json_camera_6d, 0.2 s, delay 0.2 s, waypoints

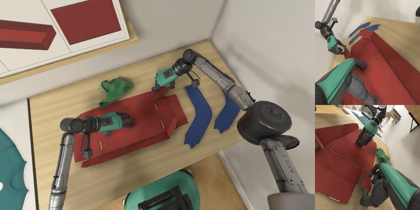R 27 -72 729, -7 40 91, -96 23 -18, 23, tips 17 20 106, 17 73 108, 6 44 75, -10 40 66, -21 39 60. L -173 112 669, 2 36 93, -93 35 -12, 96, tips 16 11 122, 21 -106 124, 4 -106 125, -13 -107 122, -28 -104 102. Base. Camera 676, 0 -38 -93
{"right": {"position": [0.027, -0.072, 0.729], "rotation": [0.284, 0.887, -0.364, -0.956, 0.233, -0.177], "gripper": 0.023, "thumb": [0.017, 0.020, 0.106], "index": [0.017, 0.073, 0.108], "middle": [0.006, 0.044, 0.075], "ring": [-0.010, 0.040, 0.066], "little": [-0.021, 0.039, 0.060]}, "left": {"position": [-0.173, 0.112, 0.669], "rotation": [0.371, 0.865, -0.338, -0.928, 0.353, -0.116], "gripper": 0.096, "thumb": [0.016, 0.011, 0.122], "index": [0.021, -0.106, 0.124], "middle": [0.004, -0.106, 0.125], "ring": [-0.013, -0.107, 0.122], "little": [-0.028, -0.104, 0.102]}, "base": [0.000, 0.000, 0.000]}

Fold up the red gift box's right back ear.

{"right": {"position": [0.007, -0.075, 0.708], "rotation": [0.288, 0.884, -0.368, -0.955, 0.235, -0.183], "gripper": 0.007, "thumb": [0.018, 0.028, 0.104], "index": [0.016, 0.073, 0.108], "middle": [0.006, 0.044, 0.075], "ring": [-0.010, 0.041, 0.066], "little": [-0.022, 0.039, 0.060]}, "left": {"position": [-0.175, 0.120, 0.684], "rotation": [0.380, 0.852, -0.360, -0.925, 0.351, -0.145], "gripper": 0.087, "thumb": [0.016, 0.008, 0.122], "index": [0.021, -0.106, 0.124], "middle": [0.003, -0.103, 0.128], "ring": [-0.013, -0.107, 0.122], "little": [-0.028, -0.104, 0.102]}, "base": [0.000, 0.000, 0.000]}
